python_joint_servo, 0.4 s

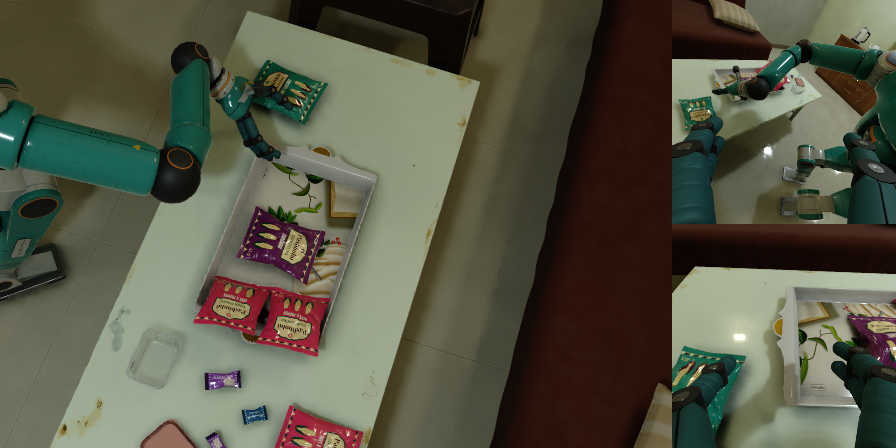R joints 92 55 -75 99 -157 96 22, 631 -264 94, 54 -52 -66, -65 -76 6, 105, tips 0 -62 145, 12 61 146, -12 61 146. L joints 74 54 -1 114 -65 88 -100, 459 93 391, -16 -86 -49, -93 -4 37, 126, tips 0 75 145, 12 -74 147, -12 -74 147. Torso joints 209. Camera 248 -1094 1704, 22 34 -91, 89 -44 6
right.servo_j([1.608, 0.954, -1.308, 1.734, -2.735, 1.670, 0.379])
right.gripper.move(0.105)
right.move_thumb(0.000, -0.062, 0.145)
right.move_index(0.012, 0.061, 0.146)
right.move_middle(-0.012, 0.061, 0.146)
left.servo_j([1.293, 0.951, -0.015, 1.982, -1.134, 1.534, -1.744])
left.gripper.move(0.126)
left.move_thumb(0.000, 0.075, 0.145)
left.move_index(0.012, -0.074, 0.147)
left.move_middle(-0.012, -0.074, 0.147)
torso.move(0.209)

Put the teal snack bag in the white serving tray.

right.servo_j([1.840, 0.654, -1.565, 1.375, -2.598, 1.565, 0.469])
right.gripper.move(0.106)
left.servo_j([1.292, 0.950, -0.016, 1.982, -1.135, 1.534, -1.744])
